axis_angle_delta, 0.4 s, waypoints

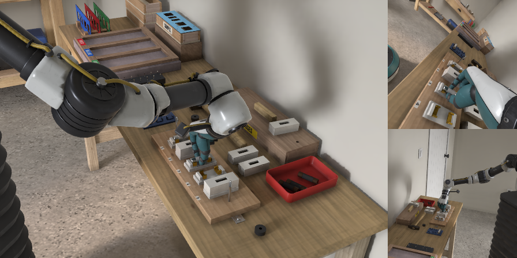R 363 -517 843, 5 3 -100, 66 75 5, 2, tips 15 35 124, 16 60 126, 6 45 63, -10 43 56, -22 42 51. Base. Camera -443 -849 1504, 77 33 -55, 41 -91 1

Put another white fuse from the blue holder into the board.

position: 0.0 0.0 -0.2; rotation: 0.33 -0.78 -0.54 0.1; gripper: 1.4; thumb: 0.0 -0.9 0.1; index: -0.1 0.7 0.0; middle: 0.0 0.0 0.4; ring: 0.0 -0.2 0.3; little: 0.1 -0.2 0.3
base: 0.0 0.1 0.0
